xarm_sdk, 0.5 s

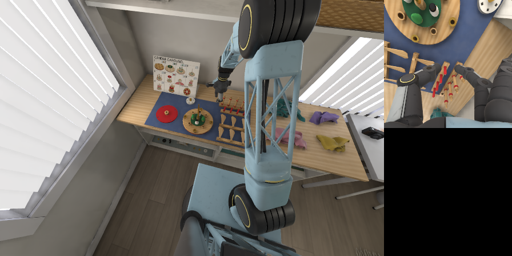R 712 218 191, 5 2 -100, 93 36 6, 30, tips 0 -28 175, 30 122 160, 0 26 178, -30 123 159. Base. Camera 5 221 899, 49 13 -86, 26 -96 0
arm.set_servo_cartesian([711.8, 218.4, 190.9, 176.8, 0.0, 111.2])
arm.set_gripper_position(170)
arm.move_thumb(0.0, -28.0, 175.5)
arm.move_index(30.3, 121.5, 159.8)
arm.move_middle(0.0, 25.8, 177.8)
arm.move_ring(-30.3, 122.6, 158.9)
base.move(0.0, 0.0, 0.0)

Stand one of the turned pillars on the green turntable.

arm.set_servo_cartesian([802.3, 164.2, 167.0, 176.4, 0.0, 105.4])
arm.set_gripper_position(172)
arm.move_thumb(0.0, -28.1, 175.4)
arm.move_index(30.3, 124.2, 157.1)
arm.move_middle(0.0, 26.4, 177.7)
arm.move_ring(-30.3, 124.8, 156.8)
base.move(-0.1, 0.0, 0.0)
